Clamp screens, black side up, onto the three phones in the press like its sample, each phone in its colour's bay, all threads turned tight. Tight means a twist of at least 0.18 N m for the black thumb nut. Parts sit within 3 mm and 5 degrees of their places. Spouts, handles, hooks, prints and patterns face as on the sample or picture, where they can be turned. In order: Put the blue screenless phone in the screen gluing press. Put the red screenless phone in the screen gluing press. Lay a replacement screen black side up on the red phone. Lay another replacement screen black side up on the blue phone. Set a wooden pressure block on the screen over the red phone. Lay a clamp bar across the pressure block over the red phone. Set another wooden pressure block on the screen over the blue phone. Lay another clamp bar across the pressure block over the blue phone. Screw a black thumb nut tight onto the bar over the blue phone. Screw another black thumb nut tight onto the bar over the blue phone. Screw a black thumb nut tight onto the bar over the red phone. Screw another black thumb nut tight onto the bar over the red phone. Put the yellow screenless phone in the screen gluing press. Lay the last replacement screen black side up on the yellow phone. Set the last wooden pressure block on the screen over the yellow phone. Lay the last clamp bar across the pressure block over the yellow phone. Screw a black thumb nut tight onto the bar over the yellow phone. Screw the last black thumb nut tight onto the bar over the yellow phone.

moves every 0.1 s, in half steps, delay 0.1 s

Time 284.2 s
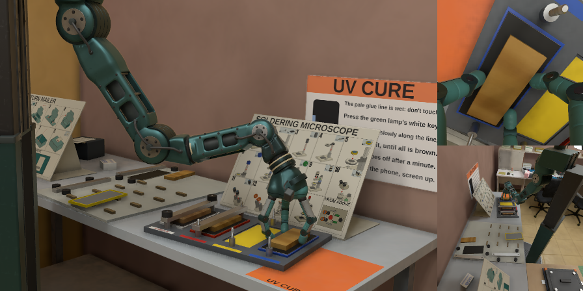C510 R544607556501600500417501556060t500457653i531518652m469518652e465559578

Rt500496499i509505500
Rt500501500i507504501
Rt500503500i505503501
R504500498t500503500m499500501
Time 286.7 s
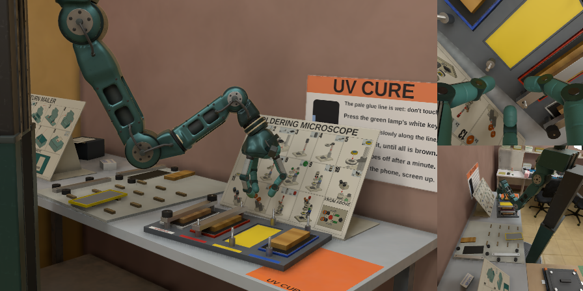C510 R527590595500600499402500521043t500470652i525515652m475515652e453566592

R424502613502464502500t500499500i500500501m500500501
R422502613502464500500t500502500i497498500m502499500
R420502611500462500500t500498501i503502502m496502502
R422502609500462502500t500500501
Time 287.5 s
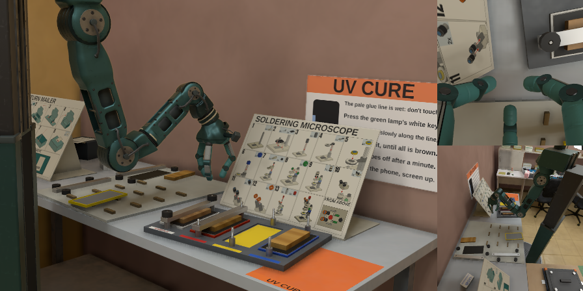C510 R497590638500600499405500470041t500471652i524514652m475514652e437570600

R439504617502462502500
R441504619500462502500
R441504623500462502500
R441504623502462502500
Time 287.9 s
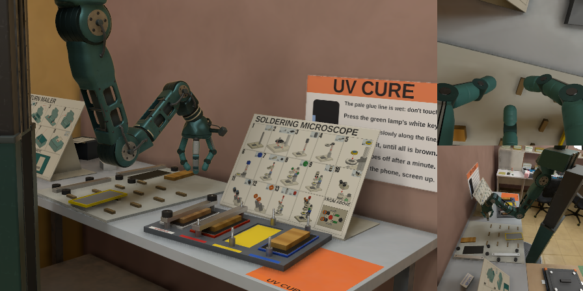C510 R484591663500600498416499445041t500471652i524514652m475514652e436568608

R439504621502464502500
R437504620502466500500
R433504618502466500500
R428506615502466502500
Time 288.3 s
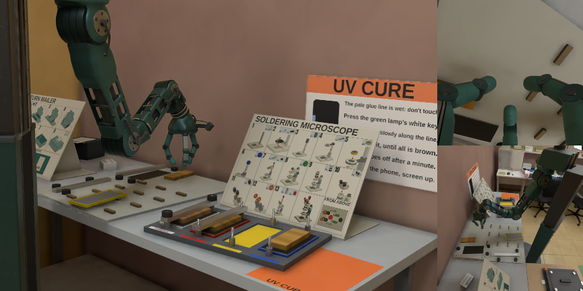C510 R471592688500600498433499426041t500471652i524514652m475514652e435564620

R426506611502468502500
R422508609502468502500
R415508604502468500500
R410510600502470500500
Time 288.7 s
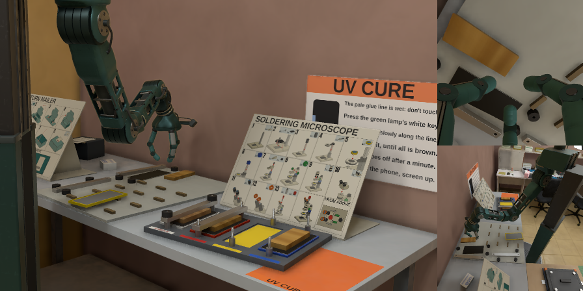C510 R455594711500600498453498412041t500471652i524514652m475514652e432558634

R413510588502472500500
R422512575502476502500
R434512560502480502500
R447510546502484502500
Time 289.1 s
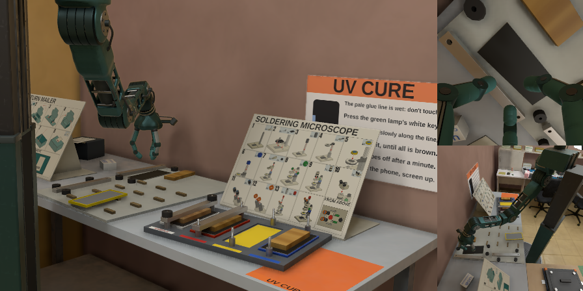C510 R436596729500600498472498404041t500471652i524514652m475514652e425547648

R461510532502488500500
R474508521502492500500
R489504509
R496500502
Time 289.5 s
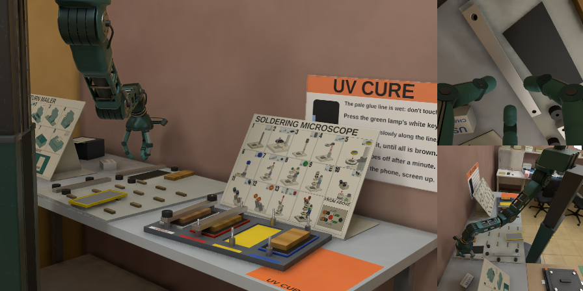C510 R430598734500600499478499402041t500471652i524514652m475514652e423543652

hold
hold
R502506502
R505512506
R507524507
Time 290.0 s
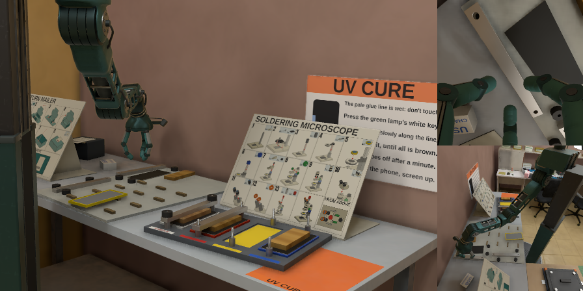C510 R430599735500600499478499402041t500471652i524514652m475514652e423543652

R505536506
R502542502
R500540500502502500500
R500532500
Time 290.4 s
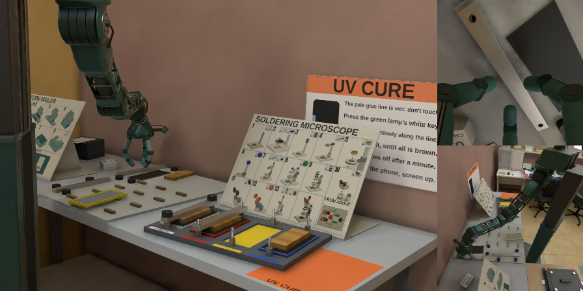C510 R431606736500600499478499403041t500471652i524514652m475514652e423541653

R500522500
R500510500
hold
hold
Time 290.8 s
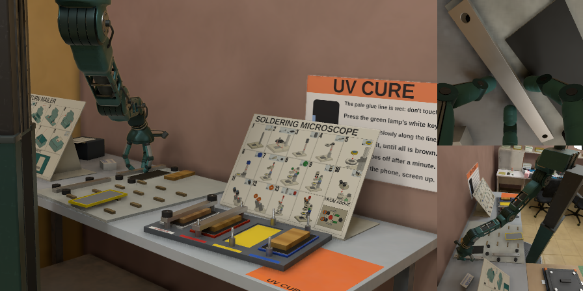C510 R431610736500600500477500403041t500471652i524514652m475514652e423541654

Rt500503500i498499500m502499500
Rt500508500i493496500m507496500
Rt500512500i490494500m510494500
Rt500512500i489494500m511494500
Rt500509500i498499499m506497500
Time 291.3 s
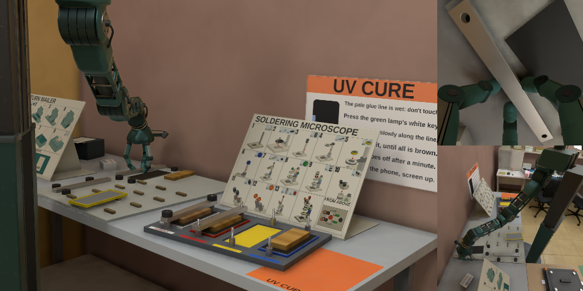C510 R431610736500600500477500403029t500479653i521512654m481511653e423541654

Rt500503498i492495496m504498497
Rt500505495i486492492m509495494
Rt500507494i481489490m511494492
Ri483490491m510495494
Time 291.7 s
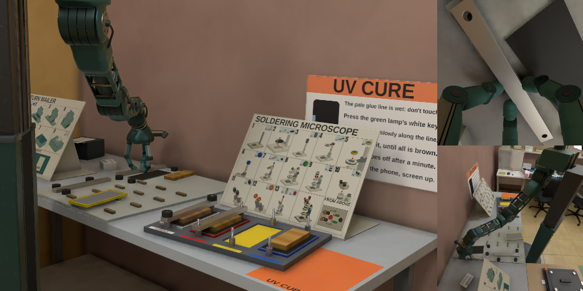C510 R431610736500600500477500403024t500482652i522513653m485509652e423541654

Rt500506497i484491492m509496495
Rt500506497m509495495
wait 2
R500490500
R500476500
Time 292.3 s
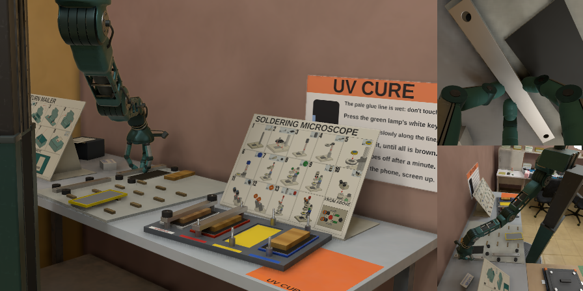C510 R431610736500600500477500403022t500484650i522513653m486508650e423541654

R506458497500506500500
R513448489500514500500
R531444470500522500500
R549446450500530500500
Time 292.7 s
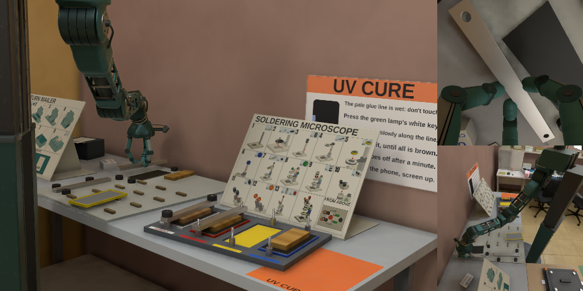C510 R432603735500600500473500404022t500484650i522513653m486508650e423543652

R567454430500536500500
R575462415498538500500
R578474403498540500500
R575480399498540500500
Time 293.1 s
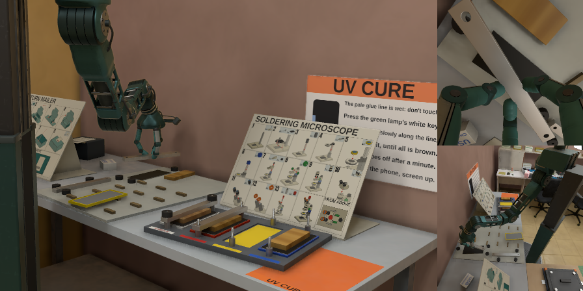C510 R446593719500600500448500415022t500484650i522513653m486508650e428554640

R571486396498540500500
R565490394498542500500
R559496393498542498500
R555498393498540498500
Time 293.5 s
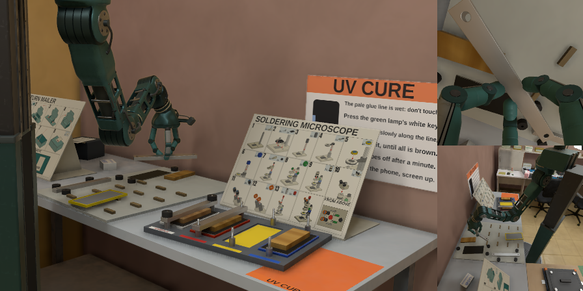C510 R459590701499600500428500430022t500484650i522513653m486508650e431560630

R551498394498540498500
R547500396498540500500
R541502399498540500500
R537502399498542500500
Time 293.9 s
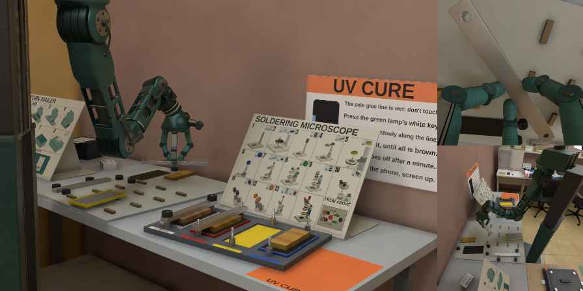C510 R470590676499600501410500457022t500484650i522513653m486508650e432567615

R534500404498542498500
R532500406498540498500
R530500410498540500500
R529500414498540500500
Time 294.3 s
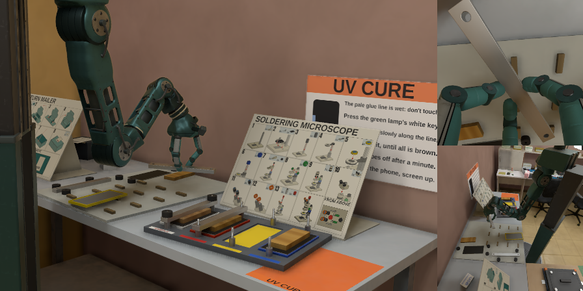C510 R477590656500600501401500485022t500484650i522513653m486508650e431570606

R529500420498540500500
R530500424498540500500
R530500428498540500500
R533500432498540498500
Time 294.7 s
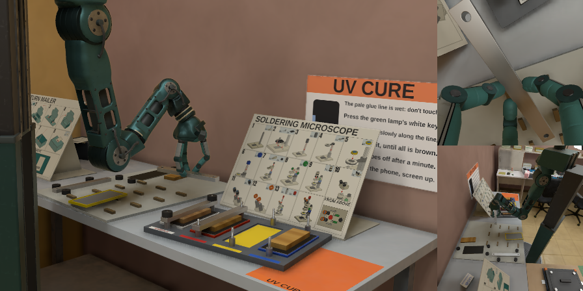C510 R482590642499600500401499510022t500484650i522513653m486508650e431570602

R537500436498540498500
R541500437498538500500
R546500439500540500500
R552500440500540498500
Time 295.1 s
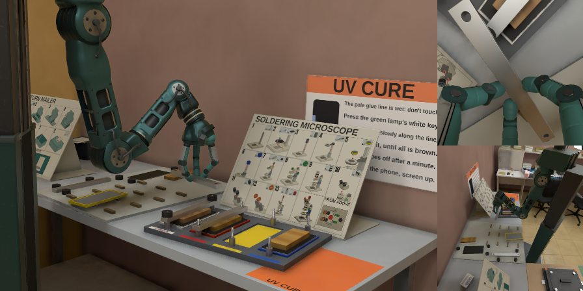C510 R490590628499600500408500538022t500484650i522513653m486508650e433571599

R556500440498540498500
R558500439498540500500
R563500437500540500500
R567500436500540500500
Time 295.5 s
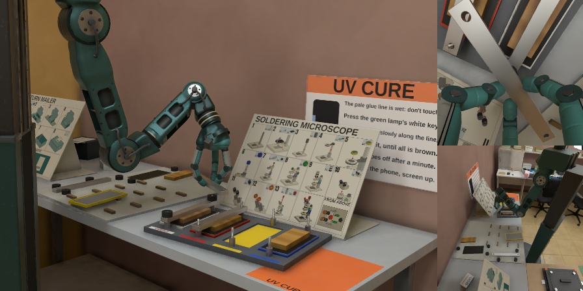C510 R502591614499600500425500566022t500484650i522513653m486508650e442569599

R571500432498540498500
R571500428498540498500
R572502424500540500500
R574502419500540500500
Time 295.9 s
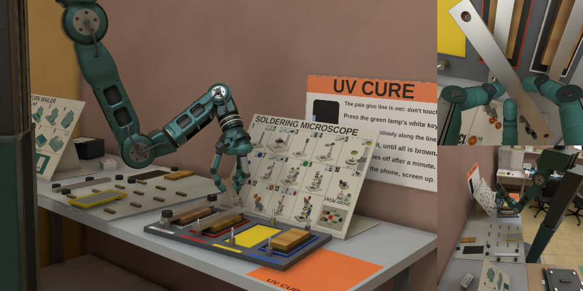C510 R515591601500600500444500583022t500484650i522513653m486508650e451566598

R575502413498540498500
R573502409498538498500
R572502404500540498500
R567502400500538498500
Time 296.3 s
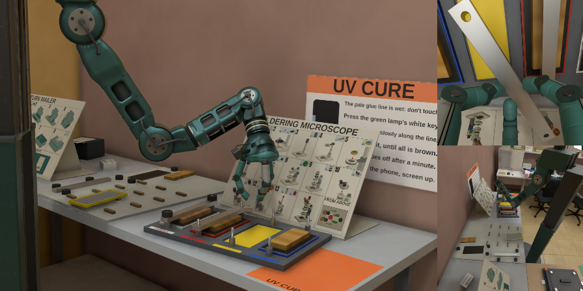C510 R531592583500600500470500595022t500484650i522513653m486508650e465559593

R559502401500536500500
R550504410500532500500
R540504423498528498500
R529504438498522498500
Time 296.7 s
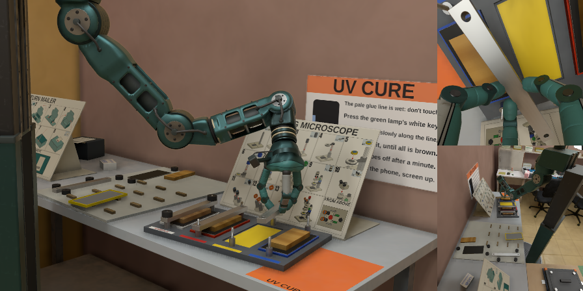C510 R543593563499600501495499600022t500484650i522513653m486508650e478549584

R519502456498516498500
R511500471500510500500
R504500485
hold
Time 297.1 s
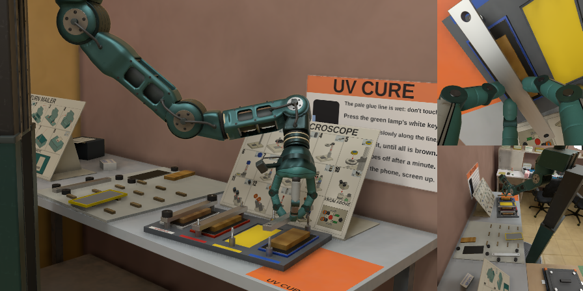C510 R548594553500600500508500600022t500484650i522513653m486508650e485542579

hold
hold
R500498500
R502500500502500502500
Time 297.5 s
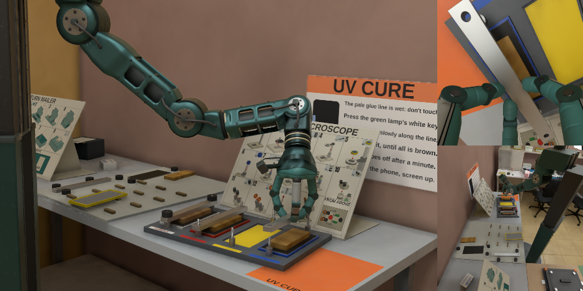C510 R548594552500600500508500600022t500484650i522513653m486508650e485542579

R504504500505500506500
R504510498505502508500
R502518498505500508500
R500522500
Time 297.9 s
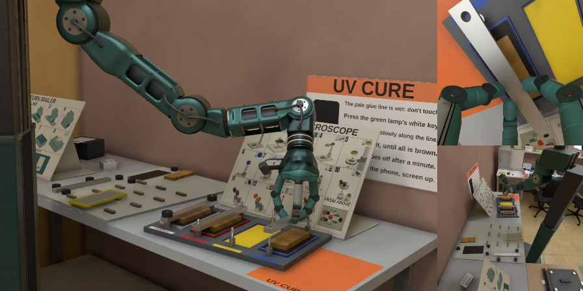C510 R549595552496600503509498600022t500484650i522513653m486508650e487539578

R500520500502500502500
R500514502
hold
hold
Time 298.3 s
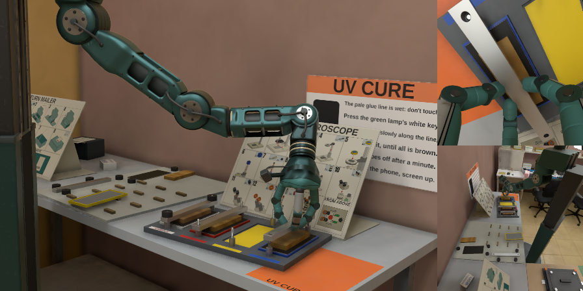C510 R549599552494600504509496600022t500484650i522513653m486508650e488537577

hold
R498500500498500498500
R498502500498500496500
R498510500495500494500
